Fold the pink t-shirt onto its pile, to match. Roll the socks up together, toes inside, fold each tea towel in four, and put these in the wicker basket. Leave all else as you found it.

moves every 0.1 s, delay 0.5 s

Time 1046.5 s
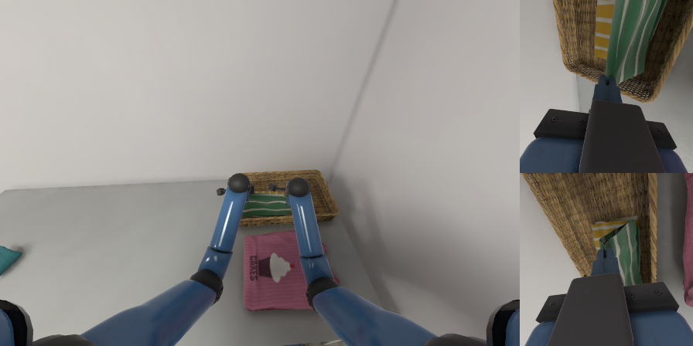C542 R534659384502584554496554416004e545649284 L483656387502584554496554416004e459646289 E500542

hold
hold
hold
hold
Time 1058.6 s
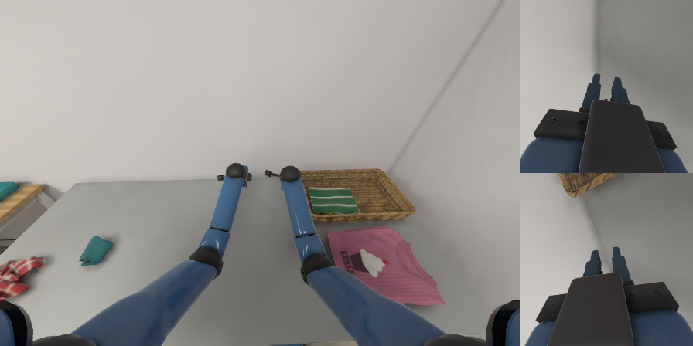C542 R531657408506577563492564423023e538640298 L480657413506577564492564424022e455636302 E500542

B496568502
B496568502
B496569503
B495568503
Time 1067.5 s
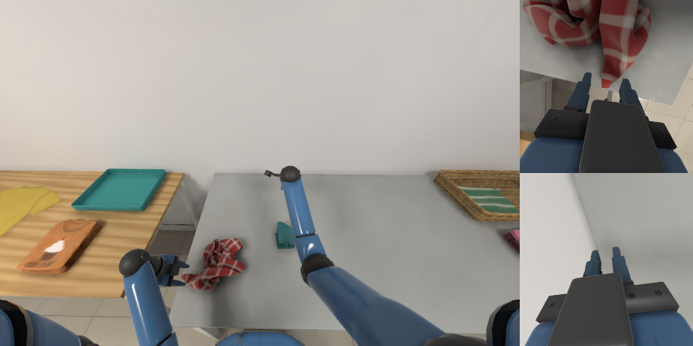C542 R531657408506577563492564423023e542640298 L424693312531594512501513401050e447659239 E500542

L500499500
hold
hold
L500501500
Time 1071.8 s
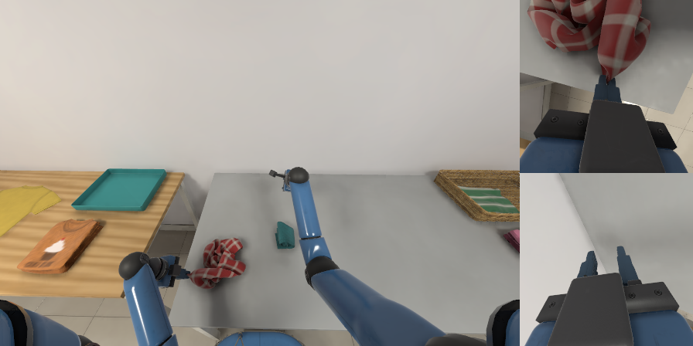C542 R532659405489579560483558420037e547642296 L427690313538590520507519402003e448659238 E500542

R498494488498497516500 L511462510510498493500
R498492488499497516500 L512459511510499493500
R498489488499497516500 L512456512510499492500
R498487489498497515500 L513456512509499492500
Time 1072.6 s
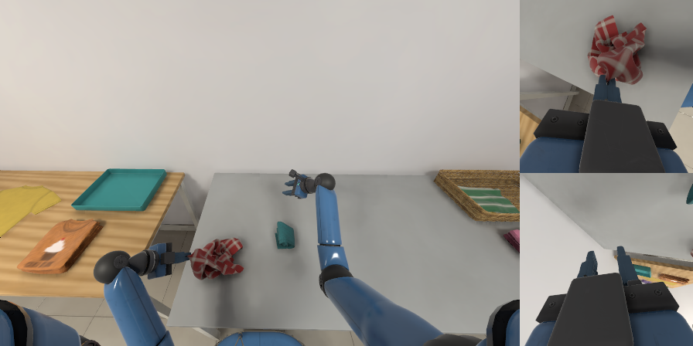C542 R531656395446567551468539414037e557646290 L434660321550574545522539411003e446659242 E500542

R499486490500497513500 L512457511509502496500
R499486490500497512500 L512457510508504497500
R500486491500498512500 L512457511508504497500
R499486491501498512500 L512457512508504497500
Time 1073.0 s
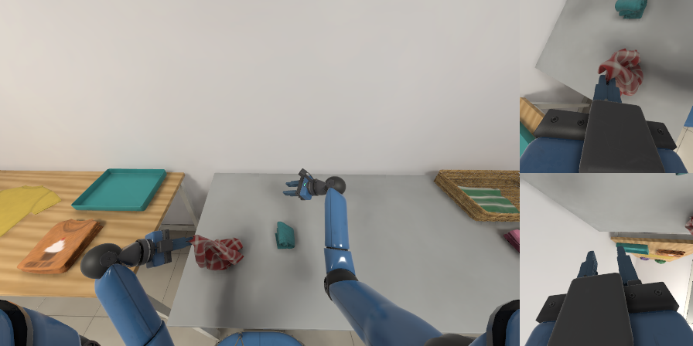C542 R530650390430554547464530412037e560647288 L440641326557562554527548417003e441659248 E500542

R500485490501498512500 L511457512507505497500
R500484490500498512500 L511457512507505496500
R500484491500498512500 L513457511508504497500
R500485491501498512500 L514457510508503497500
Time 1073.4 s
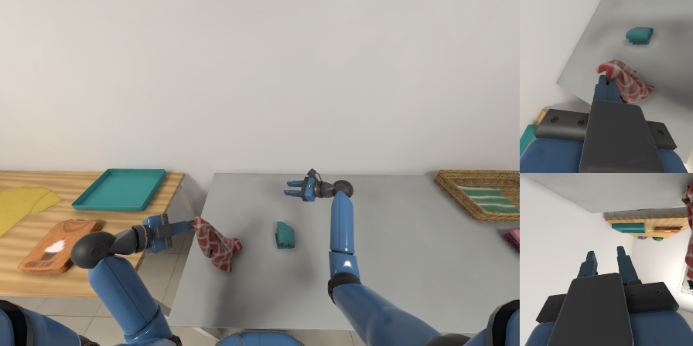C542 R529644386419540544462522410037e561648286 L445622331562551559527557422003e434657260 E500542

R501485490501497512500 L514457509508503497500
R501484489501497511500 L514457510507504497500
R501484489501498511500 L514457511506504496500
R502485490501498511500 L515458512503503495500
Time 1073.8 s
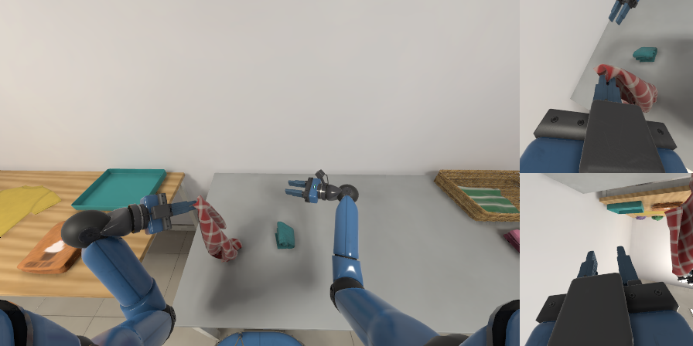C542 R529637381412522541461515409037e562649283 L451601337569541560525564428003e426651275 E500542

R503486490501498511500 L515459511499502495500
R503485490502498511500 L515459511498501495500
R504485490502499511500 L515460512498501494500
R505486489502499511500 L516460512498501494500
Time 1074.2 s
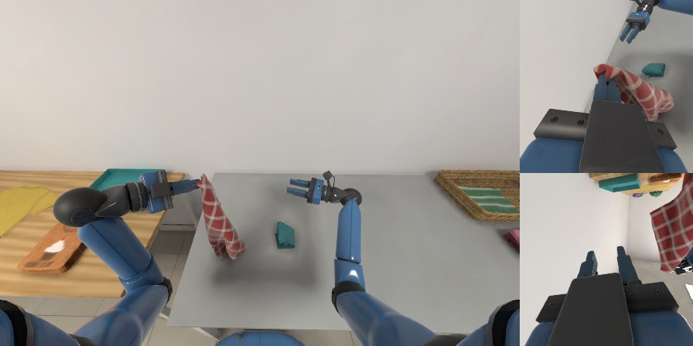C542 R529630376408506538462510408037e563650280 L458582341574531560524570433003e421642291 E500542

R505486488502498510500 L516460511498501494500
R505485489502498510500 L516460512498501495500
R506485489502498511500 L516460512498502495500
R507486489502498511500 L517460512498502494500
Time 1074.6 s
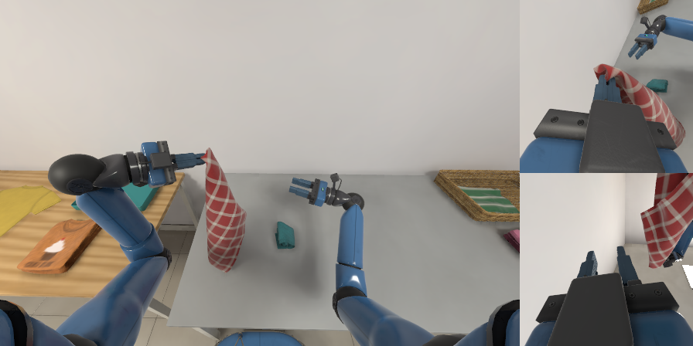C542 R531624373407492536463506407037e563652277 L464567346577528557527567431003e421628308 E500542

R507486489502498510500 L517461512498501494500
R506488490502499509500 L516465511499501495500
R505490492501499508500 L513471509499501496500
R503492494501499506500 L509479507499500497500
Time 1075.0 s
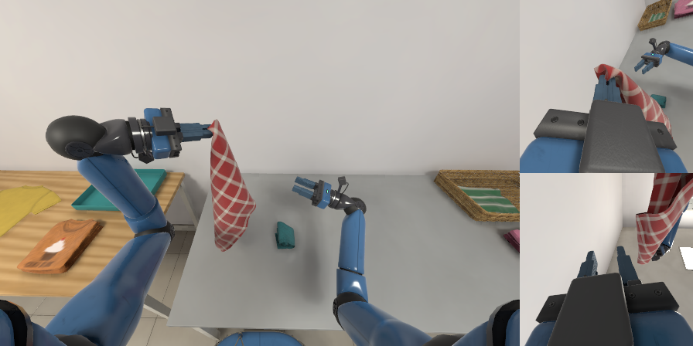C542 R533617367409474533465503406037e562653274 L472547352581523554531561427003e424613320 E500542

R502494496501499504500 L506486504499500498500
L502493502
R500499499 L500498500500500499500
hold
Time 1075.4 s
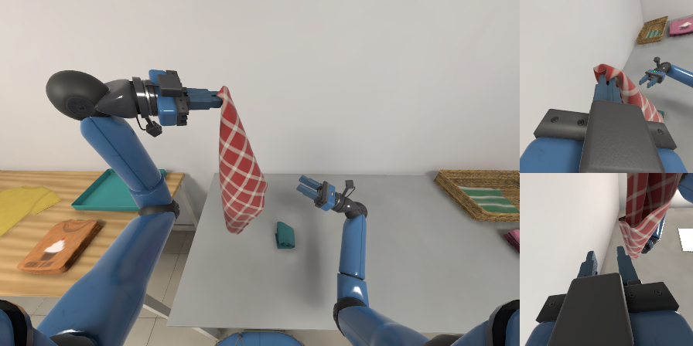C542 R536612363413461531467500406037e562654271 L478532357584519551533557425003e429601327 E500542

hold
hold
hold
hold
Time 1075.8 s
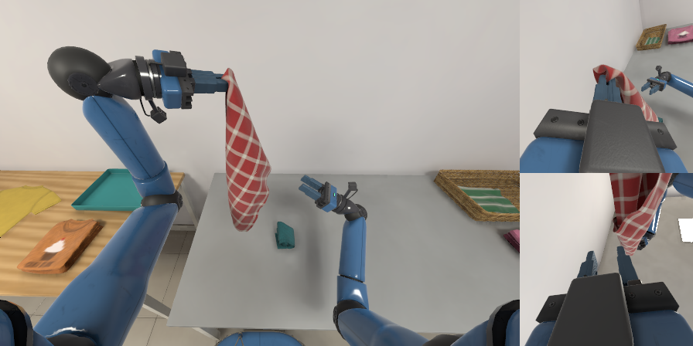C542 R536611362414458530467500405037e562654271 L480528358584518551534556424003e430598329 E500542

hold
hold
hold
hold
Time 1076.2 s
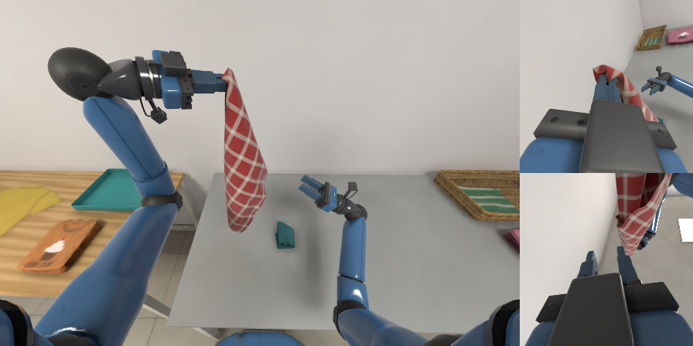C542 R536611362414458530468500405037e562654271 L480528358584517551534556424003e430598329 E500542

hold
hold
hold
hold
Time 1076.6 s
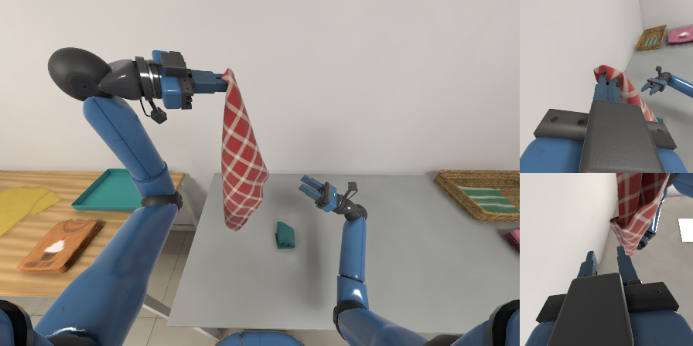C542 R536611362414458530468500405037e562654271 L480528358584517551534556424003e430598328 E500542

hold
hold
hold
hold
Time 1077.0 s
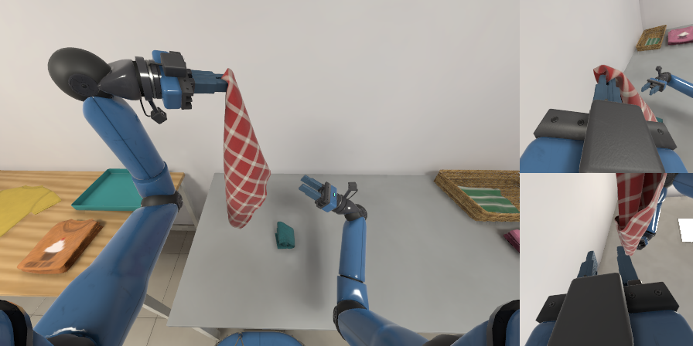C542 R536611362414458530468500405037e562654271 L480528358584517551534556424003e430598328 E500542

hold
hold
hold
hold
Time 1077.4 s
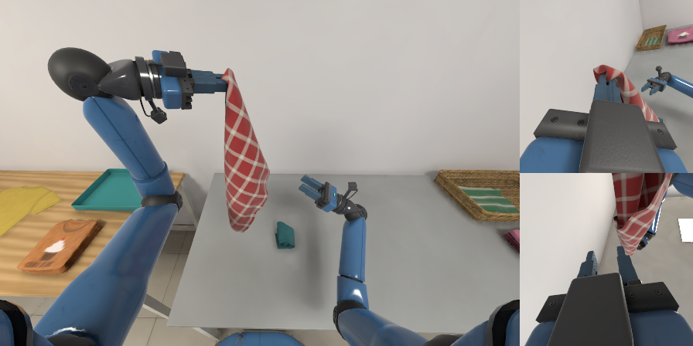C542 R536611362414458530468500405037e562654271 L480528358584517551534556424003e430598328 E500542

hold
hold
hold
hold
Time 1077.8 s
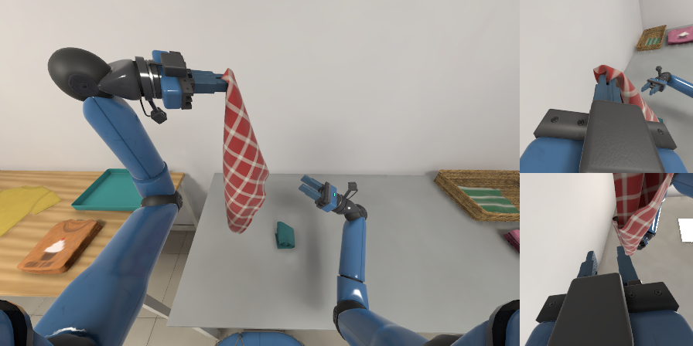C542 R536611362414458530468500405037e562654271 L480528358584517551534556424003e430598328 E500542

hold
hold
hold
hold
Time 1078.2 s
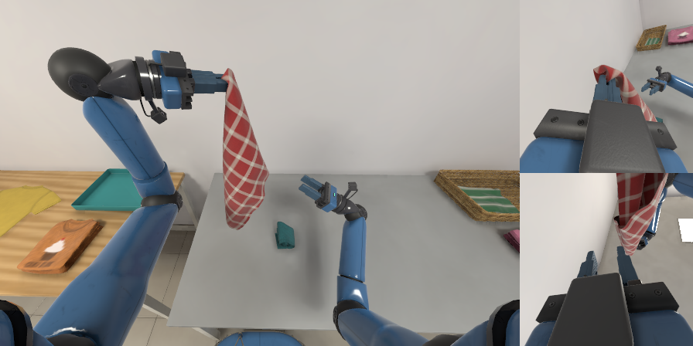C542 R536611362414458530468500405037e562654271 L480528358584517551534556424003e430598328 E500542

hold
hold
hold
hold
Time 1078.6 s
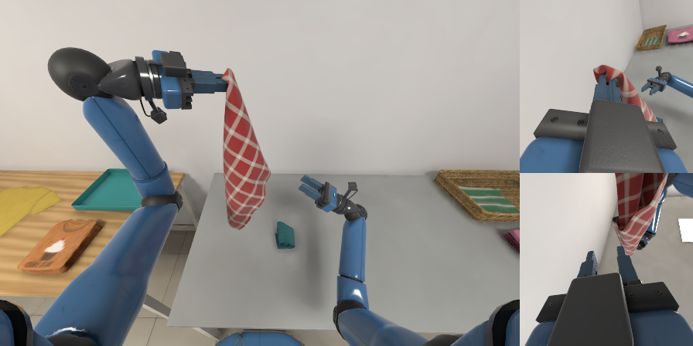C542 R536611362414458530468500405037e562654271 L480528358584517551534556424003e430598328 E500542

hold
hold
hold
hold
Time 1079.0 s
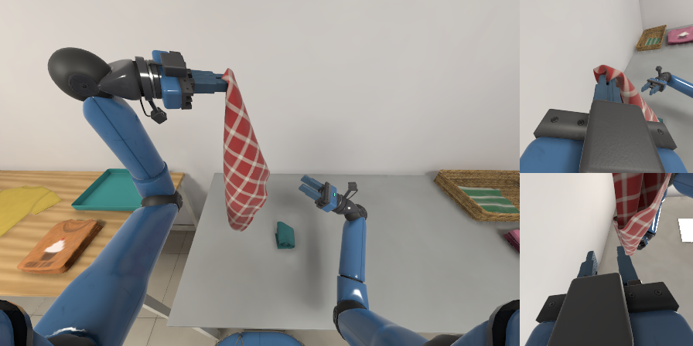C542 R536611362414458530468500405037e562654271 L480528358584517551534556424003e430598328 E500542

hold
hold
hold
hold
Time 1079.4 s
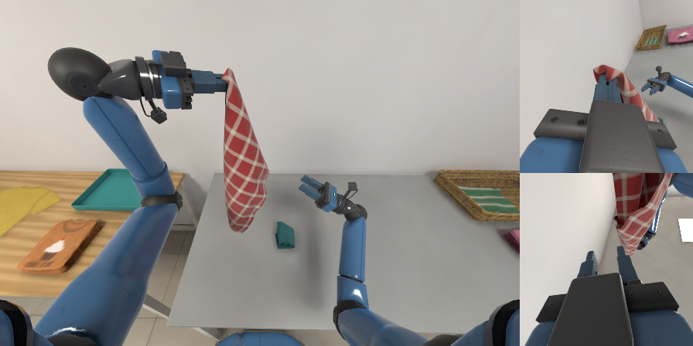C542 R536611362414458530468500405037e562654271 L480528358584517551534556424003e430598328 E500542

hold
hold
hold
B500499500
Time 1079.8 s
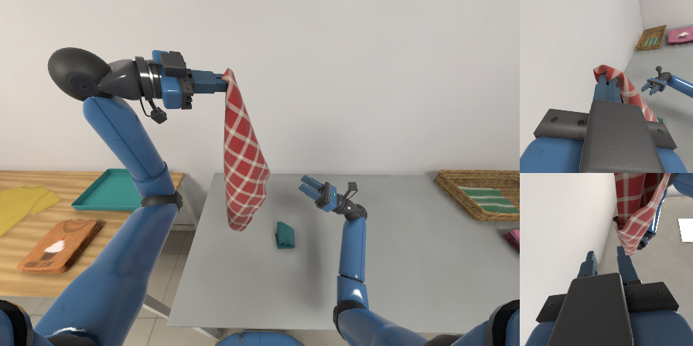C542 R536611362414458530468500405037e562654271 L480528358584517551534556424003e430598328 E500542

B499496500
B498491500
B498486500
B497482500
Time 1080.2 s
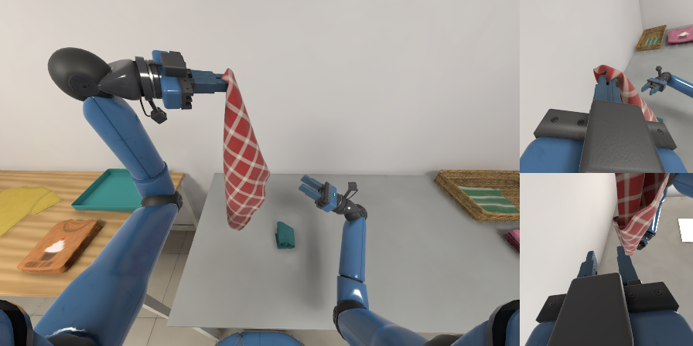C542 R536611362414458530468500405037e562654271 L480528358584517551534556424003e430598328 E500542

B496478500
B495473500
B495469500
B494466500
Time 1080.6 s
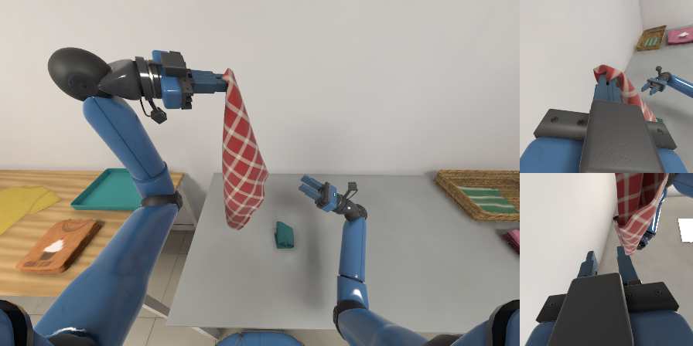C542 R537611362414458530468500405037e564654271 L480528358584517551535555424003e432598328 E500542

B494462500
B493458500
B492455500
B491452500
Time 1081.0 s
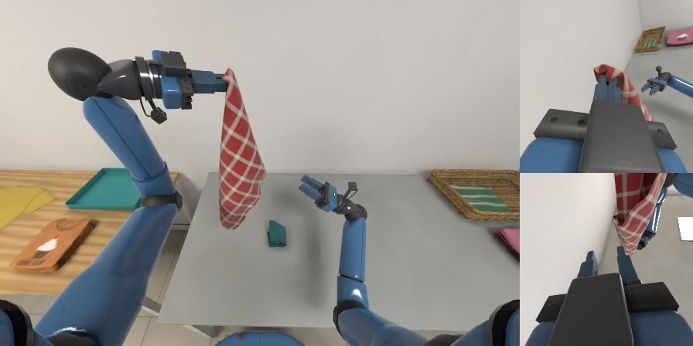C542 R537611362414458530468500405037e564654271 L480528358584517551534556424003e433598328 E500542

B491450500
L501499499 B491447500
B491445500
R501500500 B491443500
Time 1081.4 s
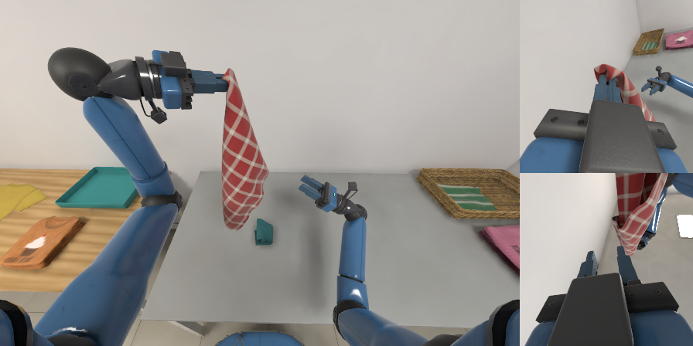C542 R537611362414458530468500405037e565654270 L480528358584517551534556424003e433598328 E500542

B490442500
B490441500
B490441500
B489440500
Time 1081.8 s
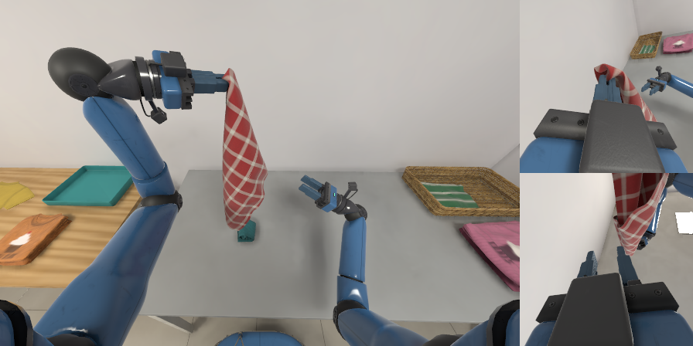C542 R537611362414458529468500405037e565654271 L480528358584517551534556424003e434598328 E500542

B489440500
B490440500
B490441500
B490442500
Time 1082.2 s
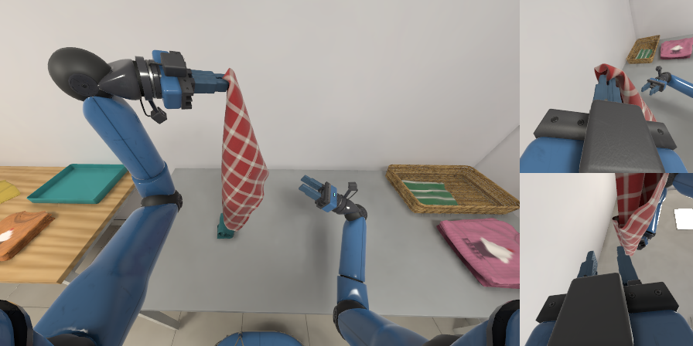C542 R536611362414458530468500405037e565654270 L480528358584517551534556424003e434598328 E500542

B490444500
B491446500
B491448500
B492450500
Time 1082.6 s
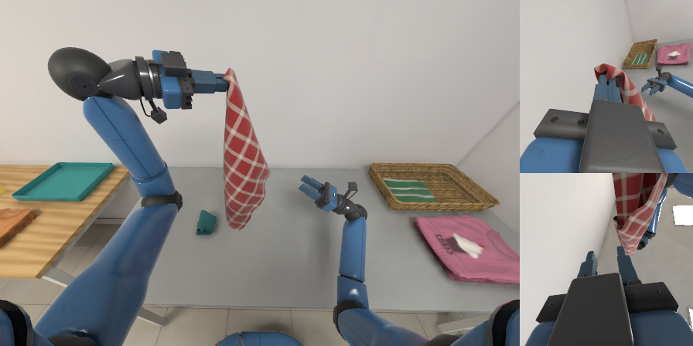C542 R536611362414458530468500405037e562654271 L480528358584517551534556424003e430598329 E500542

B492453500
B492455500
B493459500
B494463500
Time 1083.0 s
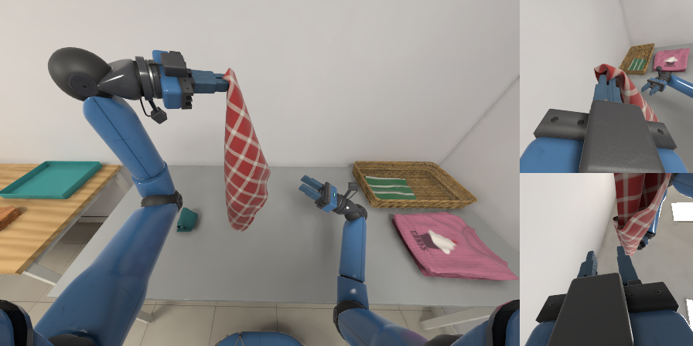C542 R536611362414458529468500405037e564654271 L480528358584517551534556424003e433598328 E500542

B494466500
B495470500
B496474500
B496479500
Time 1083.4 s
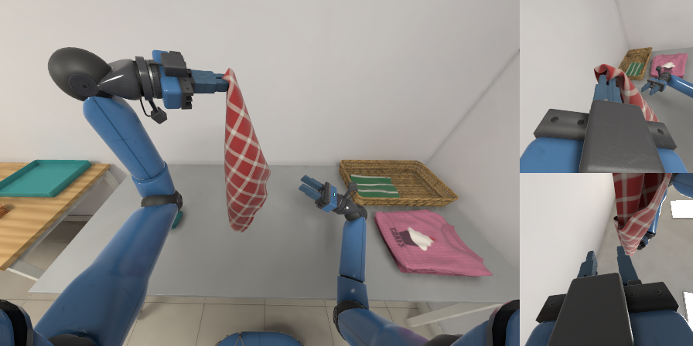C542 R536611362414458530468500405037e563654271 L480528358584517551534556424003e432598328 E500542

B497483500
B498488500
B499492500
hold
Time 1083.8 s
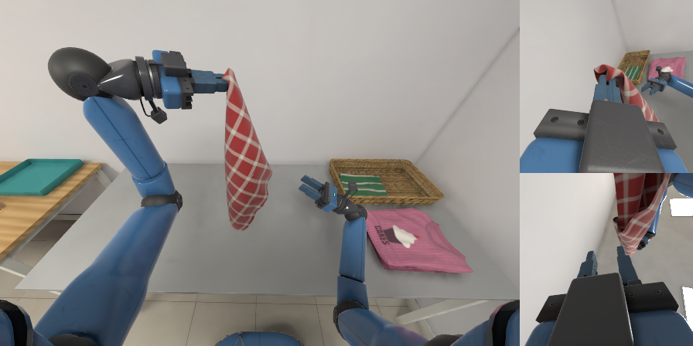C542 R536611362414458529468500405037e563654271 L480528358584517551534556424003e431598328 E500542

hold
hold
hold
hold
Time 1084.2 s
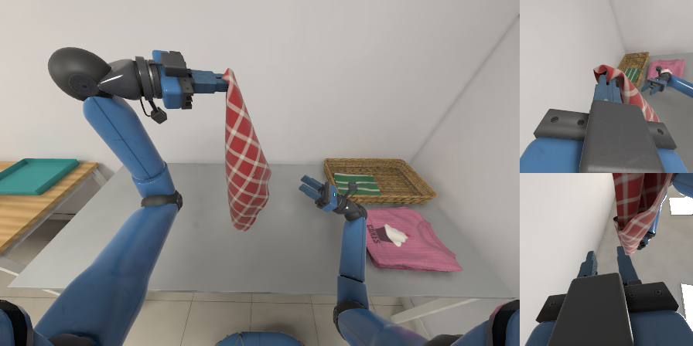C542 R536611362414458529468500405037e561654271 L480528358584518551534556424003e430598329 E500542

hold
hold
hold
hold
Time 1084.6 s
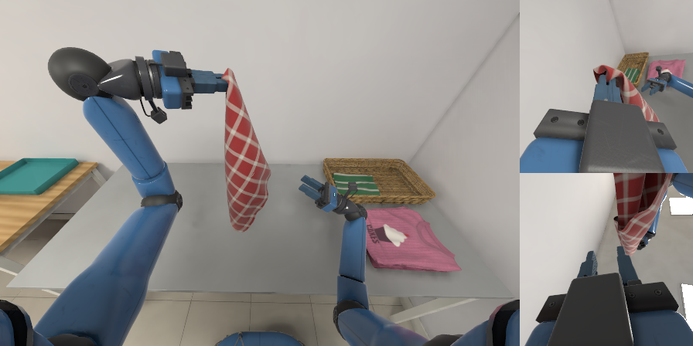C542 R537611362414458530468500405037e562654271 L480528358584517551534556424003e431598328 E500542

hold
hold
hold
hold
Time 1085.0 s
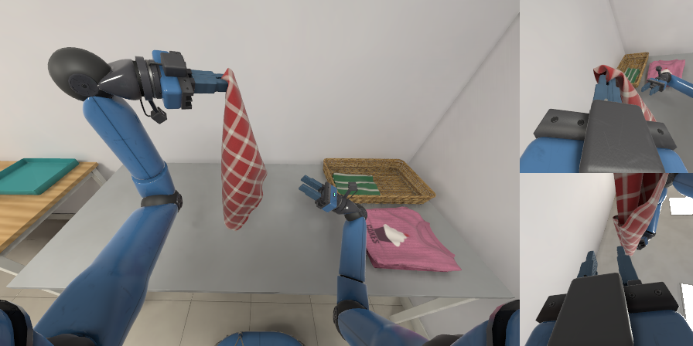C542 R536611362414458530468500405037e562654271 L480528358584517551534556424003e430598329 E500542

hold
hold
hold
hold
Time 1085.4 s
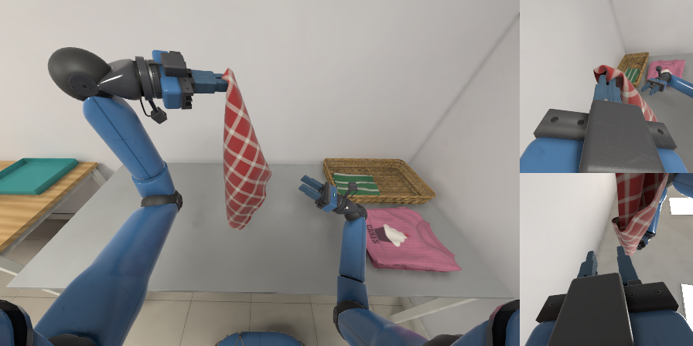C542 R537611362414458530468500405037e562654271 L480528358584517551534556424003e431598328 E500542

hold
hold
hold
hold
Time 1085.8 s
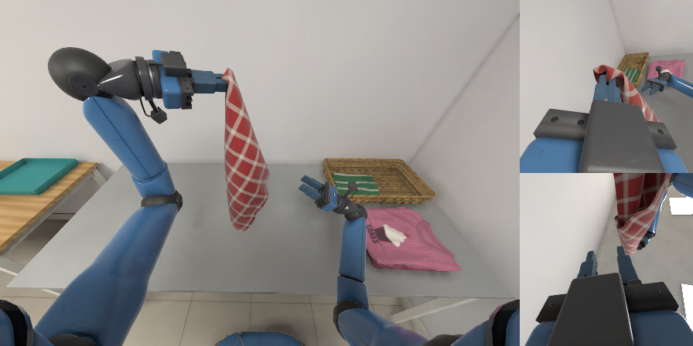C542 R536611362414458530468500405037e562654271 L480528358584517551534556424003e430598328 E500542

hold
hold
hold
hold
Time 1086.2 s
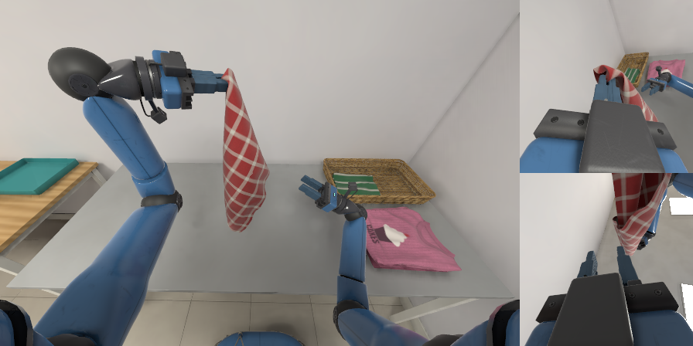C542 R536611362414458530468500405037e562654271 L480528358584517551534556424003e430598328 E500542

hold
hold
hold
hold
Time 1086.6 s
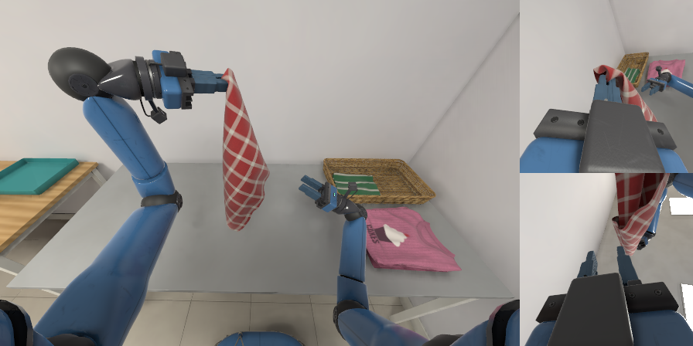C542 R536611362414458530468500405037e562654271 L480528358584517551534556424003e430598328 E500542

hold
hold
hold
hold
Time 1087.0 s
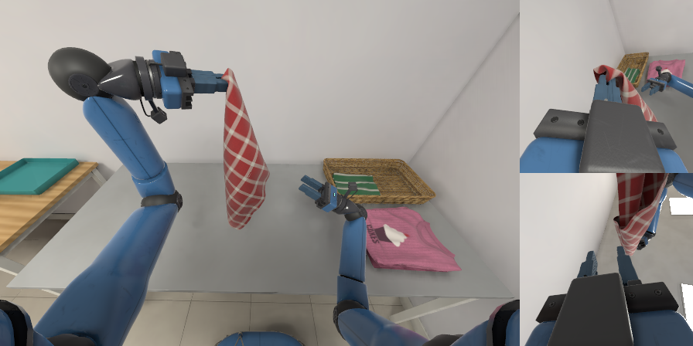C542 R536611362414458530468500405037e562654271 L480528358584517551534556424003e430598328 E500542

hold
hold
hold
hold
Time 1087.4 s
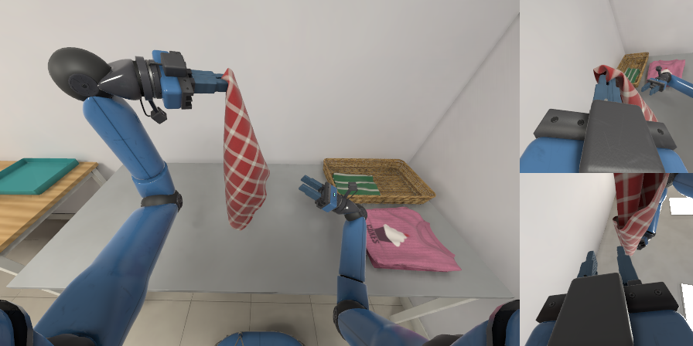C542 R536611362414458530468500405037e562654271 L480528358584517551534556424003e430598328 E500542

hold
hold
hold
hold
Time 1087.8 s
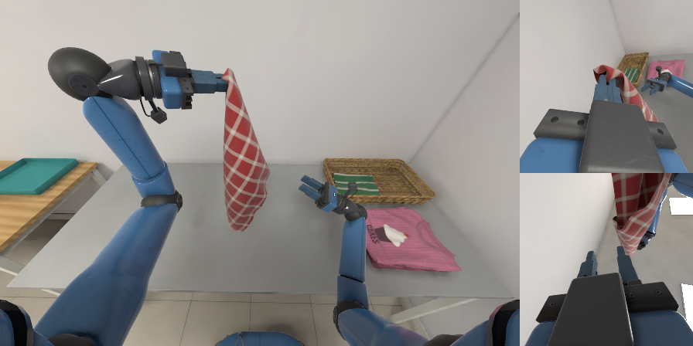C542 R536611362414458530468500405037e562654271 L480528358584517551534556424003e430598328 E500542

hold
hold
hold
hold
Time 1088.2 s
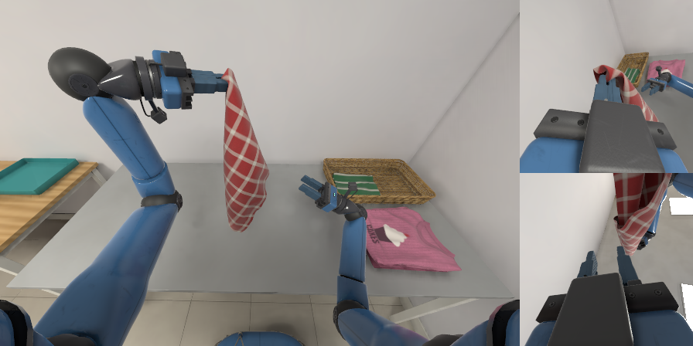C542 R536611362414458530468500405037e562654271 L480528358584517551534556424003e430598328 E500542

hold
hold
hold
hold
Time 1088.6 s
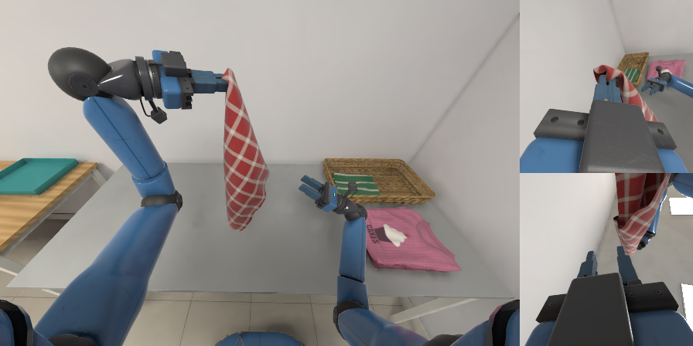C542 R536611362414458530468500405037e562654271 L480528358584517551534556424003e430598328 E500542

hold
hold
hold
hold
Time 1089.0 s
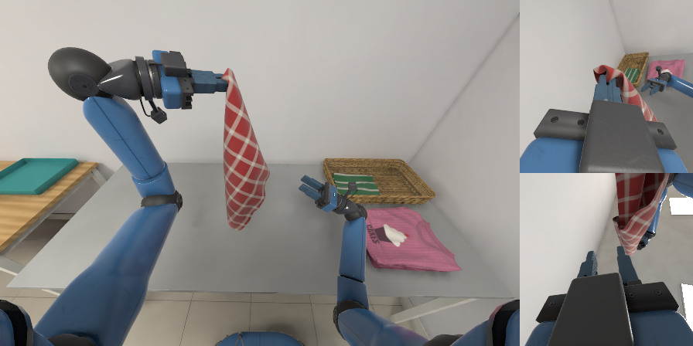C542 R536611362414458530468500405037e562654271 L480528358584517551534556424003e430598328 E500542

hold
hold
hold
hold
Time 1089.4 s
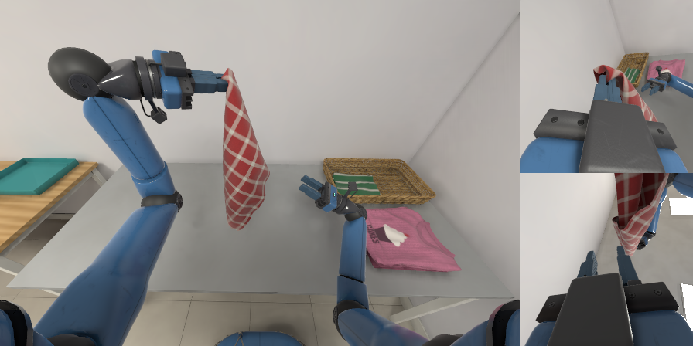C542 R536611362414458530468500405037e562654271 L480528358584517551534556424003e430598328 E500542

hold
hold
hold
hold
